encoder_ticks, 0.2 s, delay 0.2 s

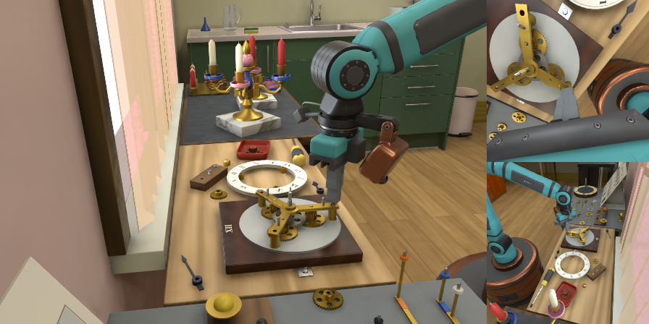R joints -25 -1 115 0 66 -131, 563 235 72, 1 0 -100, -40 -92 0, 0. Camera 548 897 417, 24 -89 -39, -97 -25 -3
1763,2031,3357,2047,2799,553,0

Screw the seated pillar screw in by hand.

1764,2034,3363,2049,2790,193,0
